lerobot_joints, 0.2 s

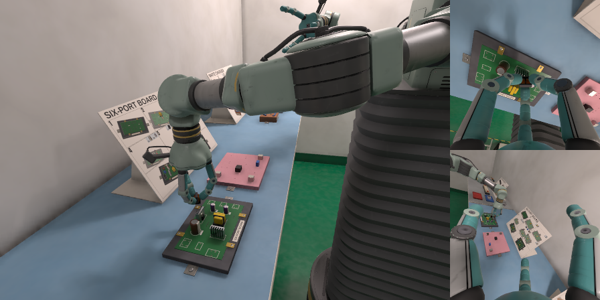R joints 39 34 7 130 120 -87 115, 445 -147 440, 43 90 -7, 90 -43 -6, 142, tips 0 -82 147, 71 41 147, -71 41 147. L joints 80 57 -91 74 -121 95 -37, 535 448 81, 0 0 -100, 89 -45 0, 15, tips 0 16 146, 13 -7 146, -13 -7 146. Torso joints 410. Base. Camera 242 839 420, 42 -80 -42, -90 -44 -6
{"right_j1.pos": 39.3, "right_j2.pos": 34.2, "right_j3.pos": 7.0, "right_j4.pos": 130.3, "right_j5.pos": 119.6, "right_j6.pos": -87.3, "right_j7.pos": 114.7, "right_grip.pos": 100, "right_thumb_x.pos": 0.0, "right_thumb_y.pos": -81.9, "right_thumb_z.pos": 146.7, "right_index_x.pos": 70.7, "right_index_y.pos": 40.8, "right_index_z.pos": 146.7, "right_middle_x.pos": -70.7, "right_middle_y.pos": 40.8, "right_middle_z.pos": 146.7, "left_j1.pos": 79.7, "left_j2.pos": 56.5, "left_j3.pos": -91.0, "left_j4.pos": 74.5, "left_j5.pos": -121.3, "left_j6.pos": 94.8, "left_j7.pos": -36.9, "left_grip.pos": 10, "left_thumb_x.pos": 0.0, "left_thumb_y.pos": 16.4, "left_thumb_z.pos": 146.2, "left_index_x.pos": 12.8, "left_index_y.pos": -6.8, "left_index_z.pos": 146.4, "left_middle_x.pos": -13.4, "left_middle_y.pos": -7.3, "left_middle_z.pos": 145.9, "t1.pos": 409.8, "forward.pos": 0.0, "left.pos": 0.0, "turn_left.pos": 0.0}

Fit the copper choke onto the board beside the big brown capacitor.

{"right_j1.pos": 39.3, "right_j2.pos": 34.2, "right_j3.pos": 7.0, "right_j4.pos": 130.3, "right_j5.pos": 119.6, "right_j6.pos": -87.4, "right_j7.pos": 114.7, "right_grip.pos": 100, "right_thumb_x.pos": 0.0, "right_thumb_y.pos": -81.8, "right_thumb_z.pos": 146.7, "right_index_x.pos": 70.7, "right_index_y.pos": 40.8, "right_index_z.pos": 146.8, "right_middle_x.pos": -70.7, "right_middle_y.pos": 40.8, "right_middle_z.pos": 146.8, "left_j1.pos": 80.0, "left_j2.pos": 60.2, "left_j3.pos": -92.7, "left_j4.pos": 68.1, "left_j5.pos": -118.1, "left_j6.pos": 92.3, "left_j7.pos": -59.5, "left_grip.pos": 0, "left_thumb_x.pos": 0.0, "left_thumb_y.pos": 10.7, "left_thumb_z.pos": 143.9, "left_index_x.pos": 4.9, "left_index_y.pos": -3.0, "left_index_z.pos": 142.3, "left_middle_x.pos": -5.7, "left_middle_y.pos": -3.4, "left_middle_z.pos": 142.3, "t1.pos": 409.8, "forward.pos": 0.0, "left.pos": -0.1, "turn_left.pos": 0.0}
